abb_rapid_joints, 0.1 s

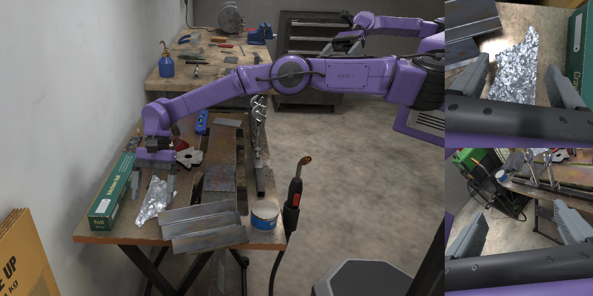R joints 91 61 93 118 131 52 -57, 425 -26 291, -8 92 -39, 97 -2 -25, 94. L joints 96 34 -22 32 9 -76 -61, 470 713 39, -31 39 -87, 79 62 0, 80. Torso joints 770. Camera -112 1037 567, 62 -60 -51, -69 -73 3
T_ROB_R: MoveAbsJ [91.1,60.5,93.4,118.2,130.7,52.4,-56.9], vmax, fine, tool0;
T_ROB_R: g_MoveTo 94.0;
T_ROB_L: MoveAbsJ [95.5,34.0,-21.6,32.1,8.7,-76.3,-60.8], vmax, fine, tool0;
T_ROB_L: g_MoveTo 80.0;
Set_torso [769.5];

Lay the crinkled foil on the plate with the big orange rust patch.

T_ROB_R: MoveAbsJ [92.4,60.5,93.1,118.1,131.2,52.7,-56.6], vmax, fine, tool0;
T_ROB_L: MoveAbsJ [96.9,33.9,-21.8,33.2,8.0,-76.3,-60.8], vmax, fine, tool0;
Set_torso [757.8];
